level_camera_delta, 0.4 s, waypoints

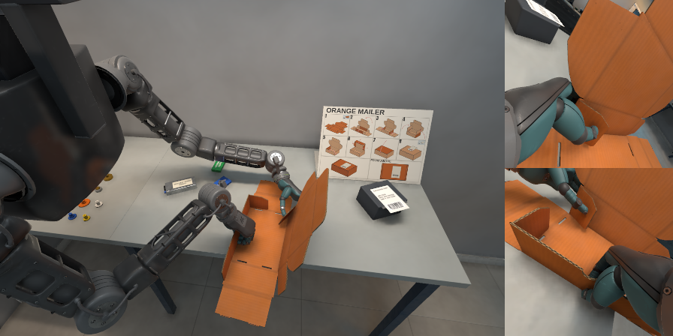R -59 743 502, -22 97 13, 95 24 -20, 0, tips 15 38 122, 19 50 122, 4 51 121, -12 50 120. L 113 708 557, -31 33 -89, -95 -19 26, 24, tips 15 -30 123, 21 -69 125, 4 -68 125, -12 -66 122. Base. Camera 1607, -2 66 75, 100 2 0

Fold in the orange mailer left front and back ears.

R496512497499500501500t505534481i501487494m500497499r500498499 L501502492500500500487t501491499i500508499m500504499r500503500 B500500500
